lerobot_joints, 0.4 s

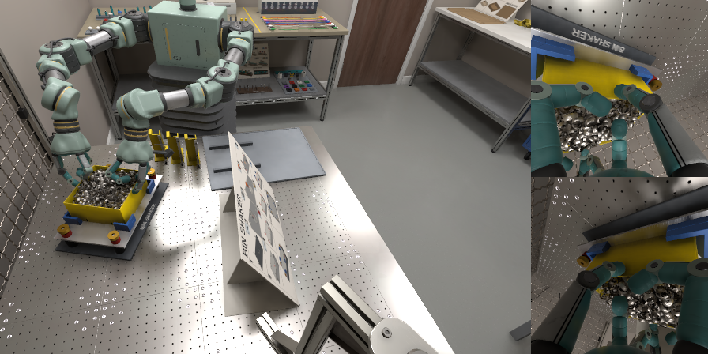R joints 89 22 -89 61 -126 79 74, 731 -147 131, 43 10 -90, -54 82 -17, 10, tips 0 -1 147, 17 10 108, -16 10 108. L joints 85 4 -79 51 -143 89 77, 729 22 130, 43 -6 -90, 51 84 19, 10, tips 0 1 147, 17 -9 108, -16 -10 108. Torso joints 326. Base. Camera 1279 432 767, -72 -4 -69, -12 99 6
{"right_j1.pos": 89.2, "right_j2.pos": 21.6, "right_j3.pos": -88.8, "right_j4.pos": 61.3, "right_j5.pos": -126.2, "right_j6.pos": 79.5, "right_j7.pos": 74.1, "right_grip.pos": 7, "right_thumb_x.pos": 0.0, "right_thumb_y.pos": -0.5, "right_thumb_z.pos": 146.7, "right_index_x.pos": 16.5, "right_index_y.pos": 9.7, "right_index_z.pos": 108.3, "right_middle_x.pos": -16.2, "right_middle_y.pos": 9.6, "right_middle_z.pos": 108.2, "left_j1.pos": 85.5, "left_j2.pos": 4.2, "left_j3.pos": -78.9, "left_j4.pos": 50.8, "left_j5.pos": -142.8, "left_j6.pos": 89.4, "left_j7.pos": 77.3, "left_grip.pos": 7, "left_thumb_x.pos": 0.0, "left_thumb_y.pos": 0.9, "left_thumb_z.pos": 147.2, "left_index_x.pos": 16.9, "left_index_y.pos": -9.1, "left_index_z.pos": 108.3, "left_middle_x.pos": -16.5, "left_middle_y.pos": -9.8, "left_middle_z.pos": 108.1, "t1.pos": 325.6, "forward.pos": 0.0, "left.pos": 0.0, "turn_left.pos": 0.0}

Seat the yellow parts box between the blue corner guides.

{"right_j1.pos": 91.2, "right_j2.pos": 21.1, "right_j3.pos": -88.6, "right_j4.pos": 63.0, "right_j5.pos": -125.2, "right_j6.pos": 81.3, "right_j7.pos": 74.4, "right_grip.pos": 18, "right_thumb_x.pos": 0.0, "right_thumb_y.pos": 23.4, "right_thumb_z.pos": 129.9, "right_index_x.pos": 16.3, "right_index_y.pos": 9.9, "right_index_z.pos": 108.5, "right_middle_x.pos": -16.0, "right_middle_y.pos": 9.7, "right_middle_z.pos": 108.1, "left_j1.pos": 87.5, "left_j2.pos": 3.5, "left_j3.pos": -78.4, "left_j4.pos": 51.3, "left_j5.pos": -141.2, "left_j6.pos": 90.9, "left_j7.pos": 76.1, "left_grip.pos": 18, "left_thumb_x.pos": 0.0, "left_thumb_y.pos": -23.1, "left_thumb_z.pos": 129.2, "left_index_x.pos": 17.0, "left_index_y.pos": -9.3, "left_index_z.pos": 108.3, "left_middle_x.pos": -16.6, "left_middle_y.pos": -9.9, "left_middle_z.pos": 108.1, "t1.pos": 325.6, "forward.pos": 0.1, "left.pos": -0.1, "turn_left.pos": 0.0}
